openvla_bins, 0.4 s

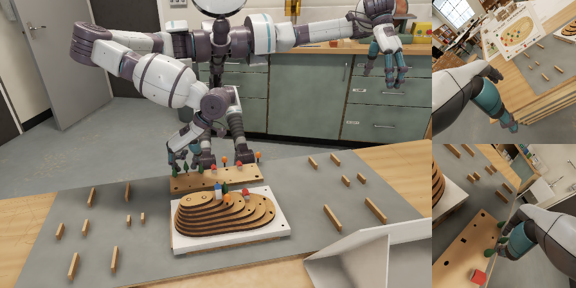R -104 75 1003, 3 76 65, -98 14 -11, 17, tips 22 32 153, 23 85 155, 8 54 93. L 562 -231 1014, 6 86 51, -15 -50 85, 119, tips 21 14 152, 30 -130 154, 6 -130 154. Base. Camera 1393, -6 -86 -51

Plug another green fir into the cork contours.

128 128 128 128 128 128 13 128 133 128 128 122 128 128 128 128 128 128 128 128 128 128 255 128 128 128 128 128 128 128 128 128 128 128 128
